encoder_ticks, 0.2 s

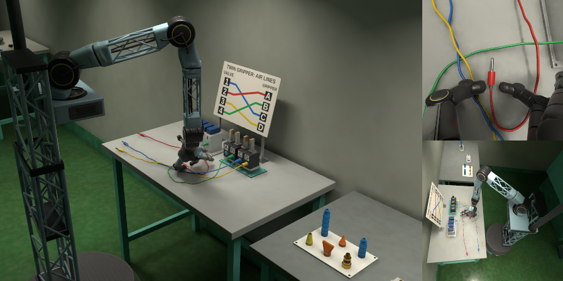R joints 24 68 0 111 -96 -32 69, 583 -78 16, 16 49 -85, 98 0 19, 24, tips 0 -25 158, 30 124 157, 0 22 160, -30 124 157. Torso joints 750. Base. Camera -448 -1943 1116, 48 77 -41, 85 -53 0
2320,2827,2045,3316,958,1688,2832,24,0,-25,158,30,124,157,0,22,160,-30,124,157,750,0,0,2048

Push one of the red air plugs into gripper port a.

2321,2835,2045,3310,961,1689,2828,23,0,-24,158,30,125,156,0,22,160,-30,124,157,750,0,0,2048
